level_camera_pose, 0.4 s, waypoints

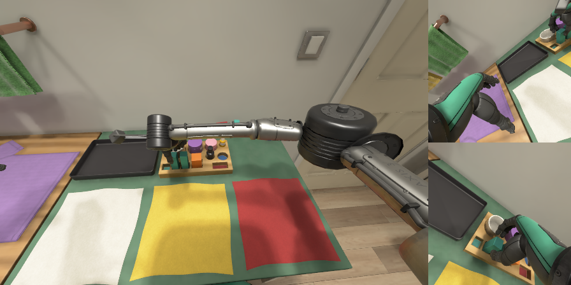R -140 408 357, -2 100 3, -8 -3 100, 38, tips 15 20 125, 23 73 125, 6 74 125, -10 40 66, -21 39 60. L -453 272 142, -1 100 -1, 9 -1 -100, 96, tips 15 12 123, 21 -106 124, 4 -106 125, -13 -107 122, -28 -104 102. Base. Head -5 36. Camera 1281, 1 70 72, 100 -1 0
R465602339498600503492497600038t500500500i500500500m500500500r500500500l500500500 L387568285499600499509499400096t500500500i500500500m500500500r500500500l500500500 B500500500 E500500

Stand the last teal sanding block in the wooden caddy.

R467594342498600503492497600038i501500500r500500499 L387568286500600500509500400096 E501495
